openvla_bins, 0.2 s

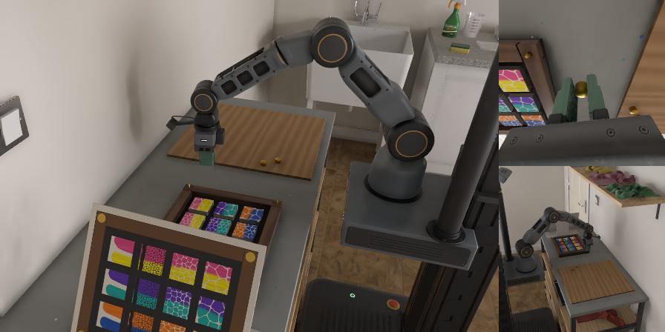R -118 -20 1231, -3 84 54, 7 -54 84, 17. Base. Camera 737, 4 -84 -54

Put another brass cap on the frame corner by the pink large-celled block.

109 145 108 128 128 128 0 128 128 128
